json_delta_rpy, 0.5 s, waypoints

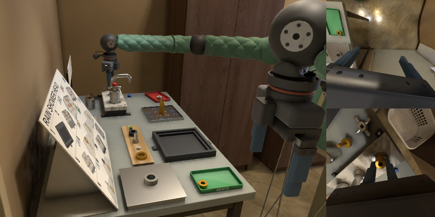R 919 -516 85, -1 0 -100, -26 -97 0, 26. L 560 468 253, 0 0 -100, 0 100 0, 110. Base. Camera 784 811 493, -10 -92 -38, -99 9 5

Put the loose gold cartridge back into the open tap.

{"right": {"position": {"x": 0.5, "y": 0.1, "z": 11.5}, "grip": 0.38}, "left": {"position": {"x": -0.2, "y": 0.2, "z": -0.2}, "rotation": {"roll": 0.0, "pitch": -0.1, "yaw": 0.0}}}
